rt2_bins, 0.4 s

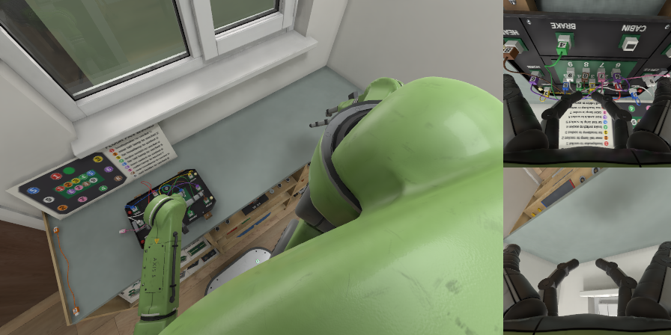R 323 -622 208, 44 -24 -87, 48 88 0, 126, tips 18 -98 131, 18 104 128, -18 21 146, -18 -22 147. L 447 42 79, 48 0 -88, 1 100 1, 126, tips 18 102 129, 18 -104 128, -18 -15 147, -18 15 147. Base. Camera 84 -41 789, 39 -29 -87, -60 -80 0

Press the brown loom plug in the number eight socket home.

0 128 128 128 128 128 128 0 128 128 128 128 128 128 128 128 128 128 128 128 128 127 121 128 128 128 0 128 128 128 128 128 128 128 128 128 128 128 128 128 128 128
